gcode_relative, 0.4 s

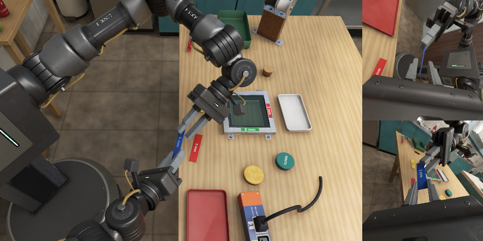R 484 312 142, -13 95 -30, 65 31 69, 23. L 463 379 157, -15 -85 -51, -62 -31 72, 24. Camera 662 93 767, -32 42 -85, 79 62 1

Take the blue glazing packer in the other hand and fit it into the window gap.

T1 G91 G1 X0.0 Y0.0 Z0.0 A0.0 B0.0 C0.0 S20.6
T2 G91 G1 X0.2 Y0.1 Z-0.5 A-0.1 B-0.2 C0.0 S0.4
